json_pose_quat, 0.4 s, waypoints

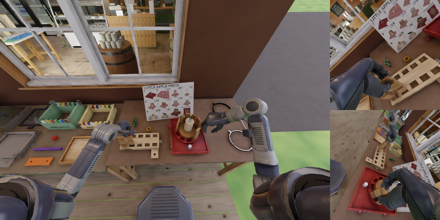R 409 -250 271, 2 0 -100, 26 97 0, 21, tips 15 29 124, 23 65 125, 7 65 125, -10 40 66, -22 39 59. L 449 223 188, 0 0 -100, -100 3 0, 5, tips 15 -36 124, 24 -56 125, 6 -55 125, -9 -41 57, -21 -40 52. Base. Camera 110 -2 800, 65 -2 -76, -2 -100 0
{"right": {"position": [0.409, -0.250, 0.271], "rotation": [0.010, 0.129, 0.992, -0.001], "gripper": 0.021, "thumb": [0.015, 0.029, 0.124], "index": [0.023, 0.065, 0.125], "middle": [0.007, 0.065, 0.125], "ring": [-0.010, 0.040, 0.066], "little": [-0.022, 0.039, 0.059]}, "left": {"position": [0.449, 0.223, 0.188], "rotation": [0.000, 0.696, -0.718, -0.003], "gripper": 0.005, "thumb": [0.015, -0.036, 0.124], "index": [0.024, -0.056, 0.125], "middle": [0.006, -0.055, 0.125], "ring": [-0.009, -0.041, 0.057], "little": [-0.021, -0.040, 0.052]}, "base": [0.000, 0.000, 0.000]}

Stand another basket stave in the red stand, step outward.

{"right": {"position": [0.410, -0.250, 0.271], "thumb": [0.015, 0.028, 0.124], "middle": [0.006, 0.065, 0.125], "little": [-0.022, 0.040, 0.059]}, "left": {"position": [0.459, 0.156, 0.225], "rotation": [-0.002, 0.602, -0.799, -0.001], "gripper": 0.000, "thumb": [0.017, -0.052, 0.118], "index": [0.022, -0.049, 0.122], "middle": [0.005, -0.046, 0.121], "ring": [-0.010, -0.043, 0.056], "little": [-0.021, -0.042, 0.051]}}
